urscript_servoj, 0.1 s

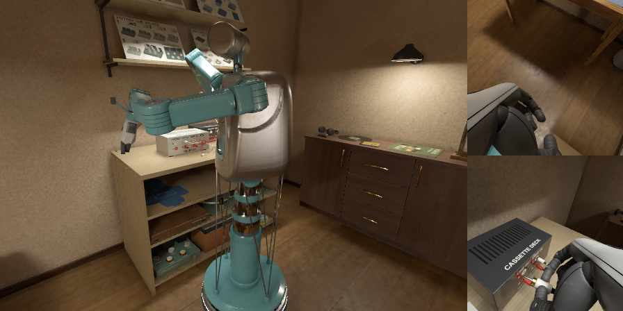R joints 144 36 100 111 129 16 136, 106 -749 1046, 38 -30 -88, -76 -65 -10, 2, tips 18 33 107, 20 55 108, 6 46 62. L joints 84 15 -79 92 -118 91 -1, 533 -7 1027, 39 -62 -68, 1 -74 67, 13, tips 17 -27 106, 18 -67 108, 7 -44 74. Torso joints 344. Base. Camera 263 997 1276, -18 -94 -29, -98 19 1
servoj([2.5166, 0.6208, 1.7495, 1.9373, 2.2524, 0.2848, 2.3765]) # right
rq_move(249) # right
set_thumb([0.018, 0.033, 0.107]) # right
set_index([0.020, 0.055, 0.108]) # right
set_middle([0.006, 0.046, 0.062]) # right
servoj([1.4669, 0.2599, -1.3724, 1.6136, -2.0524, 1.5945, -0.0132]) # left
rq_move(220) # left
set_thumb([0.017, -0.027, 0.106]) # left
set_index([0.018, -0.067, 0.108]) # left
set_middle([0.007, -0.044, 0.074]) # left
set_torso([0.344])
set_base([0.000, 0.000, 0.0000])

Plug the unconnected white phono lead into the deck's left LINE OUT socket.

servoj([2.5169, 0.6210, 1.7476, 1.9364, 2.2494, 0.2811, 2.3756]) # right
rq_move(255) # right
set_thumb([0.018, 0.036, 0.105]) # right
set_index([0.021, 0.047, 0.103]) # right
servoj([1.4674, 0.2602, -1.3722, 1.6168, -2.0521, 1.5964, -0.0110]) # left
set_thumb([0.017, -0.028, 0.106]) # left
set_base([0.038, -0.009, -0.0935])
